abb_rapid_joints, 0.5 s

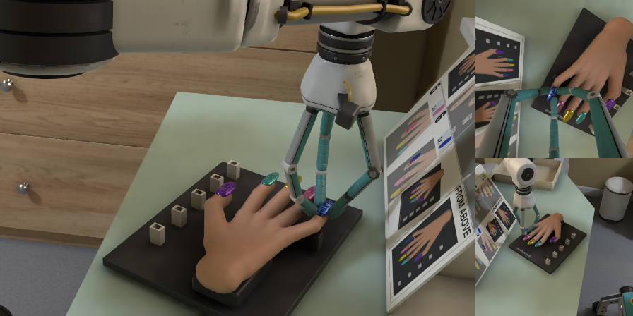R joints 98 30 -100 69 -86 82 73, 665 -120 59, 0 0 -100, -83 56 0, 14, tips 0 -15 200, 10 7 199, -11 7 199. Torso joints 259. Camera 513 -759 509, 6 86 -51, 100 -4 4
MoveAbsJ [98.4,29.5,-99.8,68.5,-85.6,82.0,72.9], vmax, fine, tool0;
g_MoveTo 13.9;
Set_thumb [0.0,-14.6,199.6];
Set_index [10.0,7.0,199.3];
Set_middle [-11.2,7.0,199.1];
Set_torso [258.7];

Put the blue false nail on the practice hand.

g_MoveTo 16.2;
Set_thumb [0.0,-15.8,199.6];
Set_index [11.0,8.0,199.3];
Set_middle [-12.3,7.9,199.1];
